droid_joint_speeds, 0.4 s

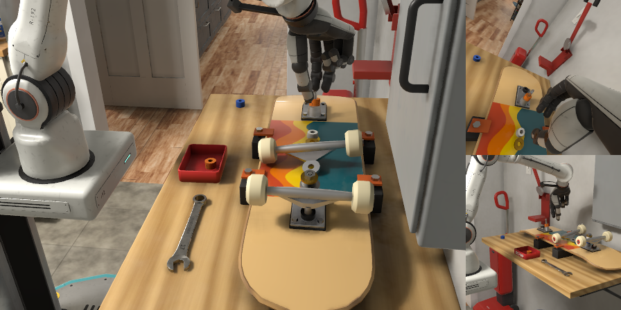R joints 6 14 94 23 71 -110, 643 82 171, 9 2 -100, 41 91 5, 36, tips 21 38 176, 34 95 178, 9 95 178, -14 57 93, -30 56 84. Torso joints 492. Base. Camera 647 -903 573, -16 85 -50, 99 16 -4

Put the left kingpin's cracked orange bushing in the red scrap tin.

[-0.60, -0.13, 0.05, -0.71, -0.68, 1.83, 0.74, 0.000, 0.000, 0.000, 0.000, 0.000, 0.000, 0.000, 0.000, 0.000, 0.000, 0.000, 0.000, 0.000, 0.000, 0.000, 0.000, 0.000, 0.000, 0.000]
